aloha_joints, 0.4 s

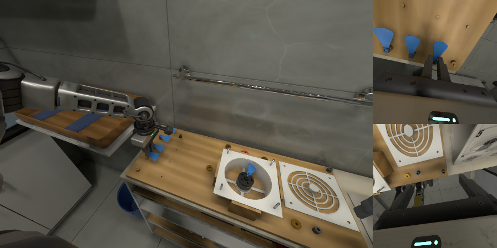R joints 117 77 -122 116 -88 82 -143, 369 -353 970, 0 0 -100, 0 -100 0, 110. L joints 98 56 -123 104 -95 67 139, 420 303 869, 0 7 -100, -100 -3 0, 12. Torso joints 437. Base. Camera 120 30 1321, 73 27 -63, 35 -94 0
[1.712, 0.985, -2.142, 1.813, -1.656, 1.167, 2.431, 0.11, 2.034, 1.349, -2.132, 2.023, -1.529, 1.430, -2.498, 1.00, 0.437, 0.000, 0.000, 0.000]

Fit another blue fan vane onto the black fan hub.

[1.721, 0.819, -2.115, 1.881, -1.669, 1.151, 1.968, 0.08, 2.030, 1.348, -2.134, 2.023, -1.532, 1.424, -2.497, 1.00, 0.439, 0.000, 0.000, 0.000]
